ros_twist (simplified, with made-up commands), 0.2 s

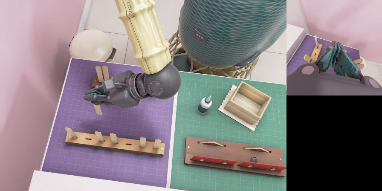R 643 -64 186, 46 -63 -63, -81 -59 -1, 1. Camera 793 230 899, -32 -25 -91, -67 74 3

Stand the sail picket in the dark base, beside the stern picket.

twist: {linear: {x: -0.211, y: -0.076, z: -0.005}, angular: {x: 0.00, y: 0.00, z: 0.00}}
gripper: {position: 0.000}
